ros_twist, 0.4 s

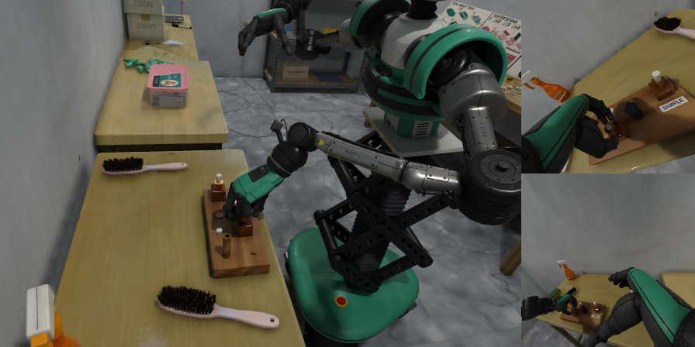R 426 -27 359, -1 78 -62, 100 6 7, 96, tips 15 -12 123, 21 106 124, 4 106 125, -13 107 122, -28 104 102. L 485 297 82, -1 -1 -100, -98 -22 1, 28, tips 15 -25 124, 24 -68 125, 6 -69 125, -10 -40 66, -21 -39 59. Camera 574 903 614, -15 -81 -56, -99 11 10

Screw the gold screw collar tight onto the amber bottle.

right_twist: {linear: {x: 0.000, y: 0.000, z: 0.000}, angular: {x: 0.00, y: 0.00, z: 0.00}}
right_gripper: {position: 0.096}
right_thumb: {thumb_x: 0.000, thumb_y: 0.000, thumb_z: 0.000}
right_index: {index_x: 0.000, index_y: 0.000, index_z: 0.000}
right_middle: {middle_x: 0.000, middle_y: 0.000, middle_z: 0.000}
right_ring: {ring_x: 0.000, ring_y: 0.000, ring_z: 0.000}
right_little: {little_x: 0.000, little_y: 0.000, little_z: 0.000}
left_twist: {linear: {x: -0.001, y: 0.000, z: 0.001}, angular: {x: 0.00, y: -0.01, z: 0.77}}
left_gripper: {position: 0.014}
left_thumb: {thumb_x: 0.000, thumb_y: -0.014, thumb_z: 0.000}
left_index: {index_x: 0.000, index_y: 0.010, index_z: 0.000}
left_middle: {middle_x: 0.000, middle_y: 0.015, middle_z: 0.000}
left_ring: {ring_x: 0.000, ring_y: 0.000, ring_z: 0.000}
left_little: {little_x: 0.000, little_y: 0.000, little_z: 0.000}
